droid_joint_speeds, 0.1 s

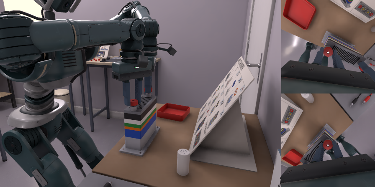R joints 107 52 -97 112 -77 92 103, 414 -208 173, -1 1 -100, -69 -73 0, 28. L joints 118 -1 -113 80 -57 75 76, 437 -65 173, 0 1 -100, 9 -100 -1, 29. Torso joints 354. Base. Camera 573 -823 393, -20 93 -30, 98 21 -1

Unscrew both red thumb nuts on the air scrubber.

[-0.15, -0.01, 0.17, -0.03, -0.06, 0.11, -2.06, 0.82, 0.20, -0.09, -0.27, -0.01, 0.32, -0.19, 1.94, 0.81, 0.000, 0.000, 0.000, 0.00]
